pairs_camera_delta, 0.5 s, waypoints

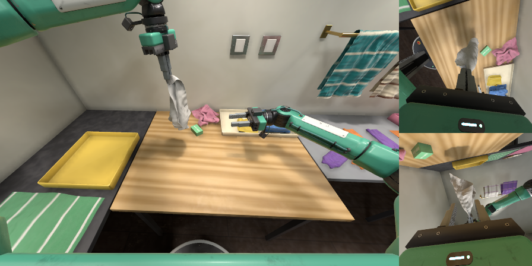R 145 -56 580, -100 7 6, 0 68 -73, 45. L -110 -199 459, 8 75 66, 44 -62 65, 2. Base. Head 0 43. Camera 1334, 0 -73 -69

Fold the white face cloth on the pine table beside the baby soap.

R: position x=-42 y=-1 z=-7 rotation rx=-0.1 ry=-0.4 rz=-0.7 | L: position x=+3 y=-7 z=+9 rotation rx=-0.2 ry=+12.9 rz=+12.2 grip=-1 | base forward=+0 left=+0 turn_left=+0.0
